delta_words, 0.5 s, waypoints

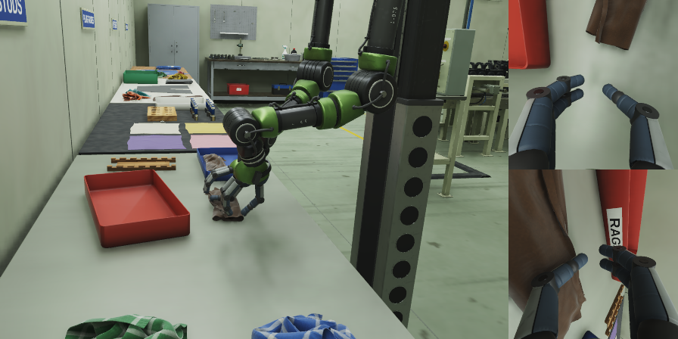R -112 453 1259, -82 55 -18, -54 -84 -11, 16, tips 0 -17 145, 12 17 146, -12 16 146. L -28 429 1074, -31 94 14, 90 24 36, 27, tips 0 22 146, 12 -21 146, -12 -21 146. Base. Camera 1316, 1 29 96, 100 -4 0

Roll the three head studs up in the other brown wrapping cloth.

R right 8 down 3 away 2 tipaway 0 open 1t500498501i500501500m500501500 L open 1t500500500i500499500m500499500 B500500500
